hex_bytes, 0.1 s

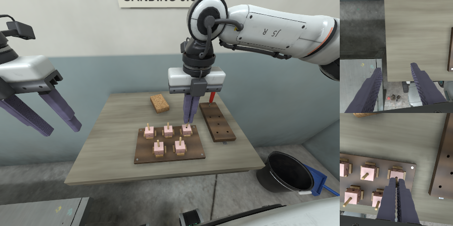R 61 278 261, 0 100 1, 100 0 8, 5. L -280 231 184, 0 100 0, 98 0 21, 57. Base. Head -12 44. Camera 369, 0 69 72, 100 0 0

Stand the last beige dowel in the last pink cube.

80080181A800800800FFF8008008008008008008D7800800800800800
